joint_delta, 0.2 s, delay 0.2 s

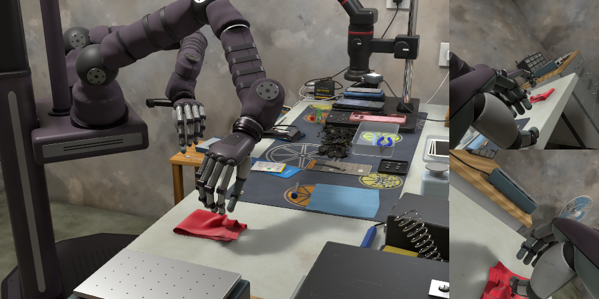R joints 13 52 -66 95 -30 42 112, 204 -788 61, -29 -14 -95, -74 -59 32, 29, tips 15 20 139, 21 64 140, 4 64 141, -13 65 136, -28 67 121. L joints -8 90 64 106 24 -12 -107, 225 -434 75, -17 -65 -74, 9 74 -67, 30, tips 15 -20 140, 21 -65 141, 4 -65 141, -13 -65 136, -27 -68 121. Torso joints 429. Camera -153 -1778 564, 32 88 -34, 94 -35 -3

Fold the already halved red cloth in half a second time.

R575422609427546548389501t500500500i500500500m500501500r500500500l500501500 Lt500499500i500500500m500500500r500500500l500500500
